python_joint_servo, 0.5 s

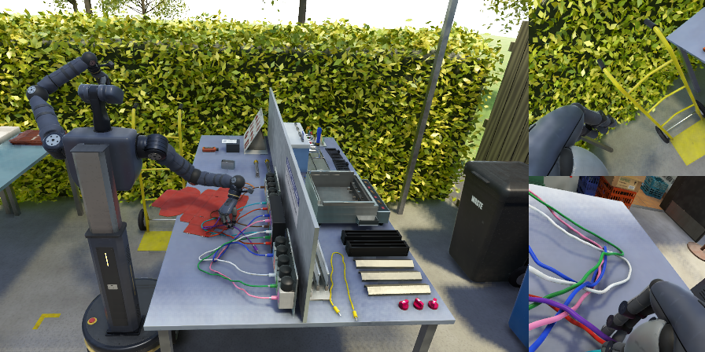R joints 36 24 111 103 99 94 -88, -61 -589 77, -15 -16 -97, -73 69 0, 1, tips 15 36 126, 24 53 126, 7 53 127, -10 40 65, -21 40 59. L joints 129 33 -82 85 91 -99 52, 530 143 589, 0 0 -100, -100 0 0, 96, tips 15 12 123, 21 -106 124, 4 -106 125, -13 -107 122, -28 -104 102. Torso joints 761. Base. Camera -1493 -630 1081, 89 -7 -45, -6 -100 4
right.servo_j([0.625, 0.416, 1.936, 1.792, 1.728, 1.638, -1.540])
right.gripper.move(0.001)
right.move_thumb(0.015, 0.036, 0.126)
right.move_index(0.024, 0.053, 0.126)
right.move_middle(0.007, 0.053, 0.127)
right.move_ring(-0.010, 0.040, 0.065)
right.move_little(-0.021, 0.040, 0.059)
left.servo_j([2.246, 0.576, -1.433, 1.488, 1.584, -1.726, 0.915])
left.gripper.move(0.096)
left.move_thumb(0.015, 0.012, 0.123)
left.move_index(0.021, -0.106, 0.124)
left.move_middle(0.004, -0.106, 0.125)
left.move_ring(-0.013, -0.107, 0.122)
left.move_little(-0.028, -0.104, 0.102)
torso.move(0.761)
base.move(0.000, 0.000, 0.000)

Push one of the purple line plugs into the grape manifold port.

right.gripper.move(0.000)
right.move_thumb(0.017, 0.062, 0.116)
right.move_index(0.021, 0.042, 0.121)
right.move_middle(0.005, 0.040, 0.119)
right.move_ring(-0.010, 0.040, 0.060)
right.move_little(-0.021, 0.040, 0.054)
